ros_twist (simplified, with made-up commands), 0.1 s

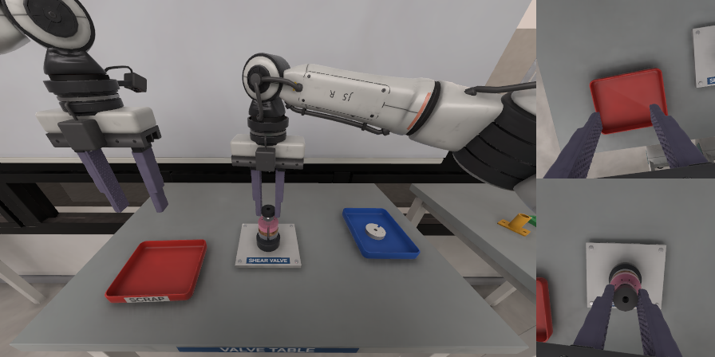R 471 3 117, 1 0 -100, -11 -99 0, 31. L 419 240 174, 0 0 -100, 0 -100 0, 65. Base. Camera 160 1 383, 86 1 -51, 1 -100 0

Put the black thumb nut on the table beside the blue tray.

right_twist: {linear: {x: -0.004, y: 0.000, z: -0.002}, angular: {x: 0.02, y: -0.01, z: 2.09}}
right_gripper: {position: 0.001}
left_twist: {linear: {x: 0.000, y: 0.000, z: 0.000}, angular: {x: 0.00, y: 0.00, z: 0.00}}
left_gripper: {position: 0.065}
cmd_vel: {linear: {x: 0.000, y: 0.000}, angular: {z: 0.00}}
